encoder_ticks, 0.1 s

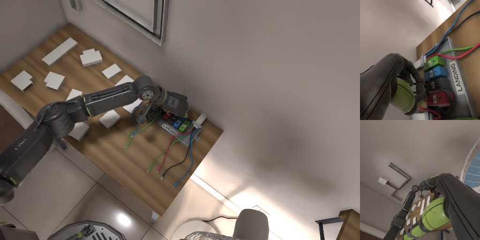R joints -6 69 40 139 -55 41 -109, 304 -171 385, -11 99 -1, 99 11 -1, 96, tips 15 -12 123, 21 106 124, 4 106 125, -13 107 122, -28 104 102. L joints 69 33 -58 55 82 -54 -51, 690 240 52, 30 11 -95, -56 83 -8, 0, tips 18 -39 105, 20 -51 107, 6 -44 71, -10 -40 64, -21 -39 58. Torso joints 400. Base. Camera 321 -88 1043, 33 27 -90, 80 -59 11
1976,2828,2501,3631,1420,2515,809,96,15,-12,123,21,106,124,4,106,125,-13,107,122,-28,104,102,2838,2423,1384,2670,2980,1434,1472,0,18,-39,105,20,-51,107,6,-44,71,-10,-40,64,-21,-39,58,400,0,0,2048

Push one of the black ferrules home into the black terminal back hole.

1979,2837,2492,3628,1421,2507,807,96,15,-12,123,21,106,124,4,106,125,-13,107,122,-28,104,102,2816,2410,1384,2637,2982,1452,1442,0,23,-67,84,26,-26,84,6,-44,68,-10,-40,61,-20,-39,55,400,0,0,2048
